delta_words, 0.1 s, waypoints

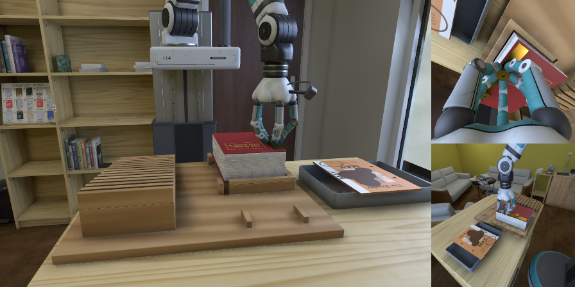R 143 172 692, 0 100 1, -98 0 21, 21, tips 0 -19 146, 17 -6 146, 11 15 146, -10 14 146, -17 -6 147. Base. Camera 303, 0 26 96, 100 1 0

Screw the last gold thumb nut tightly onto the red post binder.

R right 0 cw 5 close 14t500511494i486506492m492486492r507485491l516506491 B500500500
